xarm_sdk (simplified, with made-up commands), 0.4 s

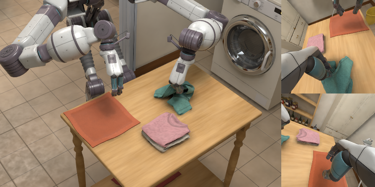R 700 -212 936, 1 -1 -100, 97 -23 1, 44, tips 21 26 153, 30 90 155, 6 90 154. L 768 72 893, -24 29 -93, -58 72 38, 0, tips 22 -47 154, 30 -65 156, 4 -60 153. Base. Camera 1913 -742 2073, -66 36 -66, 45 89 3
right.set_servo_cartesian([699.5, -211.8, 936.0, 179.6, 0.4, 76.5])
right.set_gripper_position(316)
right.move_thumb(21.4, 25.7, 153.2)
right.move_index(29.7, 90.3, 154.5)
right.move_middle(5.9, 90.5, 154.3)
left.set_servo_cartesian([768.3, 71.9, 893.3, 157.7, -0.2, -141.5])
left.set_gripper_position(0)
left.move_thumb(22.0, -46.7, 154.4)
left.move_index(30.1, -64.8, 155.6)
left.move_middle(4.4, -59.7, 153.3)
base.move(0.0, 0.0, 0.0)

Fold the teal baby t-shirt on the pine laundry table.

right.set_servo_cartesian([697.1, -186.8, 927.9, 180.0, 0.2, 73.9])
right.set_gripper_position(320)
right.move_thumb(21.5, 25.4, 153.3)
right.move_index(29.7, 90.6, 153.9)
right.move_middle(6.0, 91.1, 155.0)
left.set_servo_cartesian([775.1, 79.5, 894.1, 160.3, -0.6, -145.1])
left.move_thumb(26.7, -88.6, 134.7)
left.move_index(27.9, -35.4, 141.7)
left.move_middle(6.8, -49.5, 147.2)
